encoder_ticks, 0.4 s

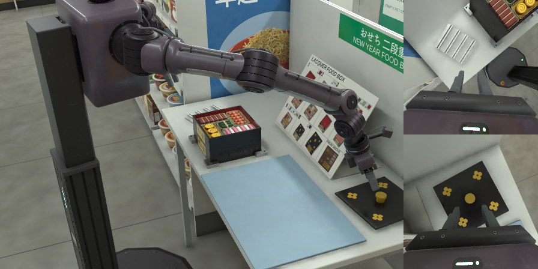R joints 85 50 -123 53 -39 3 -48, 620 -529 90, 33 -19 -92, -48 -88 0, 51. L joints 90 89 -108 127 -58 -4 -112, 374 288 177, 19 -27 -95, -82 -57 0, 31. Torso joints 784. Base. Camera -360 -1399 980, 39 78 -50, 88 -48 -6
3012,2618,646,2654,1602,2087,1500,51,3075,3065,821,3489,1393,2004,778,31,784,0,0,2048

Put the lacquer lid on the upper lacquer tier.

3001,2598,647,2616,1607,2105,1497,51,3075,3066,821,3489,1393,2004,778,31,784,0,0,2048
